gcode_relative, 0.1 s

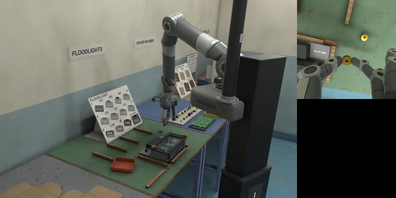R 555 -46 114, 2 0 -100, 56 -83 1, 19, tips 0 -22 176, 30 105 172, 0 21 178, -30 94 177. Base. Camera -789 1114 830, 76 -57 -31, -59 -81 4

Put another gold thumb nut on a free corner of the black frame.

G91 G1 X-22.8 Y5.4 Z7.4 A0.0 B0.1 C-0.5 S4.7
